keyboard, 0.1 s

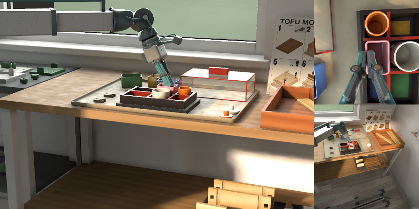R 39 396 1715, 40 91 -15, -36 0 -93, 2. Base. Camera 467, 0 27 96, 100 0 0

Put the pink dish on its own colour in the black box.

> x2
